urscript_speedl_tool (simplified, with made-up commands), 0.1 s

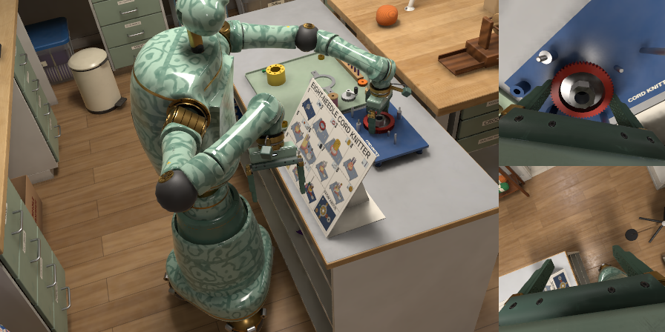R -46 958 930, 4 91 -41, -99 -1 -14, 110. L 302 1185 1453, 0 100 0, -54 0 -84, 103. Base. Camera 1241, -8 68 73, 99 12 0

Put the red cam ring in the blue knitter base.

right: speedl(in_tool([0.000, 0.000, 0.000, 0.00, 0.00, 0.00]), a=5)
right: rq_move(0)
left: speedl(in_tool([0.005, -0.001, 0.008, 0.00, 0.00, 0.00]), a=5)
left: rq_move(35)
set_base([0.000, 0.000, 0.00])
